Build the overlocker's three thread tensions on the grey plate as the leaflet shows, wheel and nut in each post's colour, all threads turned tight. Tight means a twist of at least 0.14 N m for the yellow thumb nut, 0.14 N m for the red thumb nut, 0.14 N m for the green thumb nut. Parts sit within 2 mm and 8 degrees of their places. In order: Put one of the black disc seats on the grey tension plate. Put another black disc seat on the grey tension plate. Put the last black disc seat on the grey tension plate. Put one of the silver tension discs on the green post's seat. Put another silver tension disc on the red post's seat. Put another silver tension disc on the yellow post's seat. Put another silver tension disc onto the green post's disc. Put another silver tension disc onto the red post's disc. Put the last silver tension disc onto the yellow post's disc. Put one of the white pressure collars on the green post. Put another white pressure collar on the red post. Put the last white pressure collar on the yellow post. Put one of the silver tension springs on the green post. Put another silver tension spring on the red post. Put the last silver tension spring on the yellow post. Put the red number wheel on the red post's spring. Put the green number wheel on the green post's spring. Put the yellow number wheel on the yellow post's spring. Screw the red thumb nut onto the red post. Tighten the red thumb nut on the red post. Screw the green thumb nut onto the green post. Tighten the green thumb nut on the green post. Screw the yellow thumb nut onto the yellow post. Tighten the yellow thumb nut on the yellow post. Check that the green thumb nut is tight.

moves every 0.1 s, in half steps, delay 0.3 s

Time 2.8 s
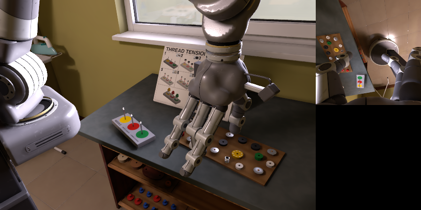C532 R528585350500600499426499433082t500444676i530619662m500549678r470619662e446471382

R535500616501418502500t500501500m500505501e517508512
R538498617500420500500t500503500i500501499m500503500r500501499
R538500614502426499500
R535500616503432500500
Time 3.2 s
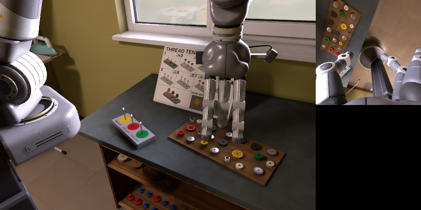C532 R536585376500600500483500401078t500446676i530624657m500547679r470624657e448472387

R535498616501438502500
R537498615500444500500
R536500611502452499500
R533500603502462499500i500502498r500502498
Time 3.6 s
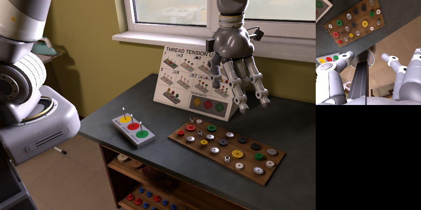C532 R544585401499600500538500408078t500448676i530623658m500549679r470623658e454475391

R527500582502472499500
R519500558502482499500
R509498531502490499500
R501498512
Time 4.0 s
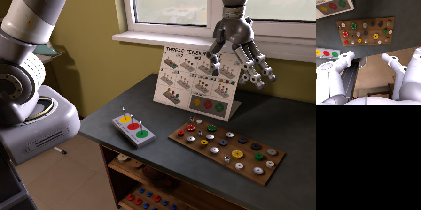C532 R552585425499600499567500426078t500448676i530623658m500549679r470623658e463481398

hold
hold
R507524500500490500500t500505497i500502498m500495496r500502498
R514552502500476500500t500510490m500488486e527522492
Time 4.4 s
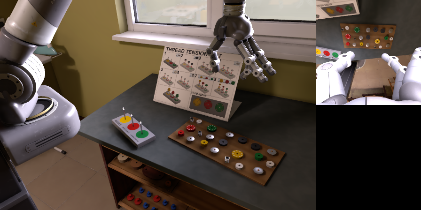C532 R554585431500600500572500431078t500448676i530623659m500549679r470623659e465484401

R521582502500462500500t500512485m500487483e541536491
R526600501500450500500t500512485m500489487e550546493
R527608502500446500500t500509493m500500501e554556495
R528610504502446499500t500506500i500499500m500492500r500499500
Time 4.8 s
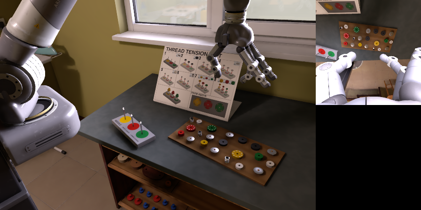C532 R556592431500600500580500440061t500455671i530622659m500539670r470622659e468486401

R528614501502446499500t500496503i500503497m500498498r500503497
R528612501500446497500t500496499m500499495
R528612504500446497500t500499497m500502497
R528612504502446499500t500502497m500498498
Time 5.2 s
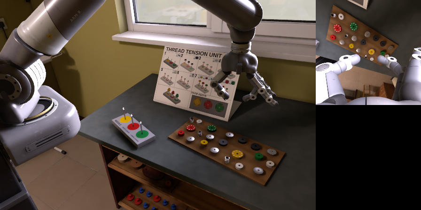C532 R562616431499600500597501477041t500467661i530620661m500532664r470620661e480499399

R527610502502446499500t500505499i500501499m500488496r500501499
R526604501500448497500t500501499i500504497m500499500r500504497
R518582501500458497500t500504498i500503498m500497499r500503498
R511556502500470497500t500500499i500504496m500506502r500504496
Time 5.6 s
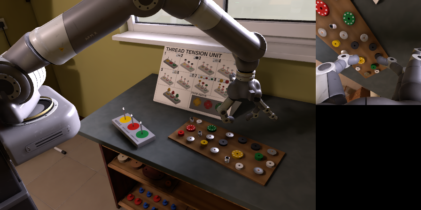C532 R568641432499600500598501518043t500465659i530621660m500530660r470621660e491516399

R504528499500484497500e508522494
R500508500i500502498r500502498e505508494
Ri500504496r500504496
R500500500500500500500
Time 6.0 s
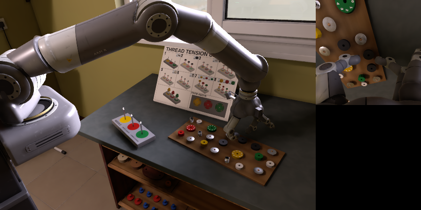C532 R572657432500600500589500545038t500467658i530623659m500528659r470623659e497531399

R500500500
Ri500503497r500503497
hold
R502504499
R505508496
R505510496i500503497r500503497
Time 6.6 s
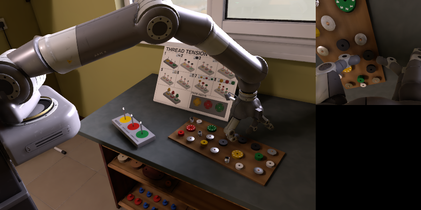C532 R572657432500600500589500546041t500467658i530622660m500531660r470622660e498532398

R502510499
R500510500
R500510500i500503497r500503497
R500512500
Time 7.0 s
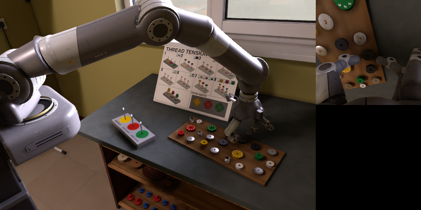C532 R573658432500600500589500546041t500467658i530621660m500531660r470621660e498534398

R500512500r500503497
R500510500i500503497r500503497
R500510500r500503497
R500512500i500503497r500506494
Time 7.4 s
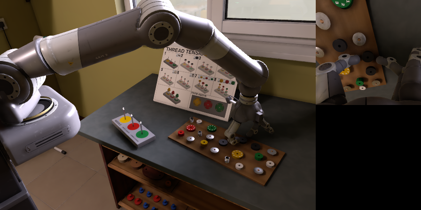C532 R573661432500600500589500546041t500467658i530619662m500531660r470619662e498535399

R500512500i500503497
R500500500m500501501
Rt500500501
Rm500501501
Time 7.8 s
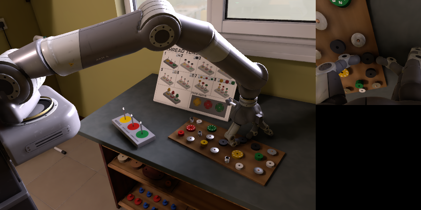C532 R573663432500600500589500546041t500467657i530617663m500530659r470617663e499537399

Ri500506495
Rm500502501
hold
Ri500505496
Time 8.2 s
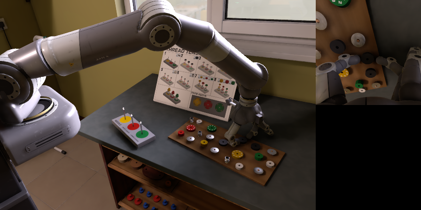C532 R573663432500600500589500546041t500467658i530615665m500531660r470619662e499537399

R497504500i500505496
R497506500t500503500i500506495m500499501
Rt500506500m500496501
R500506500
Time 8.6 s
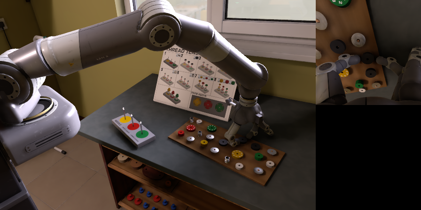C532 R573662432500600500589500546041t500467658i530619662m500531660r470619662e499537399

Rm500495500
Rt500503500m500495500
Rm500495500
Rt500497500m500500501
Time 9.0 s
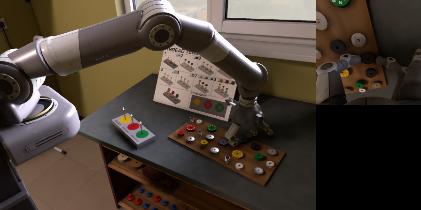C532 R573663432500600500589500546035t500471658i530624658m500529660r470619662e499537399

Rt500499500i500499501m500498500r500504496
Ri500496503r500502498
Rt500501500i500494505m500498500r500501500
Rr500501500
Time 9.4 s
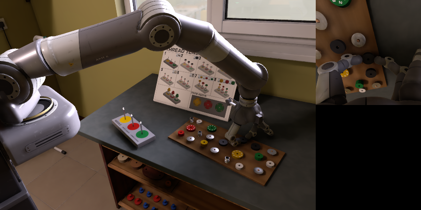C532 R573663432500600500589500546031t500471657i530624657m500525659r470619662e499537399

Ri500493505r500500499
hold
Ri500494504r500499501
Ri500496503
R497500500
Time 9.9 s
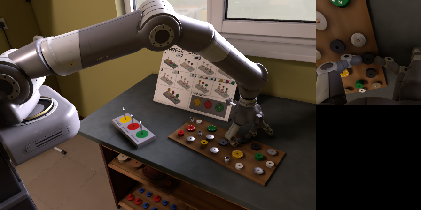C532 R573663432500600500589500546030t500471657i530618663m500525659r470618663e499537399

R497492500
R500484500t500502500i500498501m500498500
R488466501500498500500
R469452506t500502500m500498499
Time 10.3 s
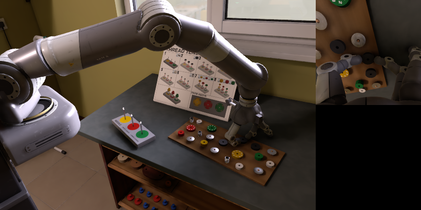C532 R573663432500600500589500546030t500471657i530612667m500525659r470616664e499537399

R436454511500498500500
R417472513500496500500t500504501i500515489m500496501r500508493
R446488508t500504500
R484496502498500501500t500504500m500496501
